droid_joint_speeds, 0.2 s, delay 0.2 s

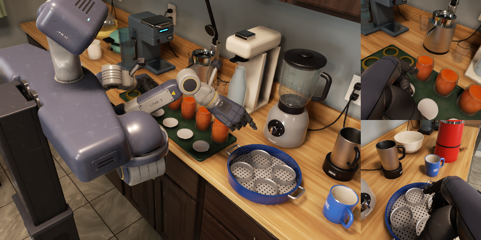R joints -78 73 67 111 -94 -68 65, 502 -154 223, 58 9 -81, 17 -99 1, 72, tips 15 -12 123, 16 105 124, 6 44 75, -10 40 67, -21 39 59. L joints 58 52 -79 143 13 -109 116, 422 191 186, 56 -39 -73, -57 -82 -1, 72, tips 15 12 123, 16 -105 124, 6 -44 75, -10 -40 66, -21 -39 60. Torso joints 630. Base. Camera -192 -668 841, 52 61 -60, 77 -64 2

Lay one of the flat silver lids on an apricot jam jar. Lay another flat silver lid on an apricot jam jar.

[-0.55, -0.26, 0.18, 0.02, 0.24, 0.18, 0.23, 0.26, 0.000, 0.000, 0.000, 0.000, 0.000, 0.000, 0.000, 0.000, 0.000, 0.000, 0.000, 0.000, 0.000, 0.000, 0.000, 0.01, 0.00, -0.01, 0.00, -0.01, 0.01, 0.00, 0.25, 0.000, 0.000, 0.000, 0.000, 0.000, 0.000, 0.000, 0.000, 0.000, 0.000, 0.000, 0.000, 0.000, 0.000, 0.000, 0.002, 0.000, 0.000, 0.00]
